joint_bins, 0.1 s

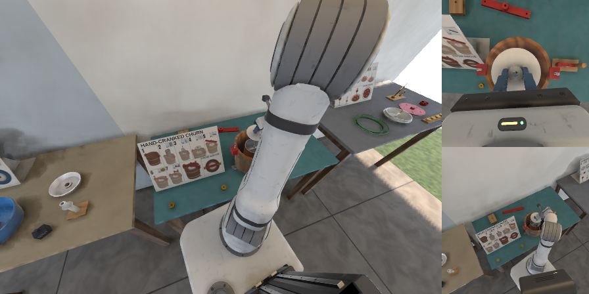R joints 50 9 129 38 32 99, 397 -288 1046, 42 1 -91, 1 -100 0, 31. Torso joints 538. Base. Camera -7 117 1564, 57 -27 -77, -43 -90 0

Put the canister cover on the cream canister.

128 128 129 128 127 129 0 128 128 128 128
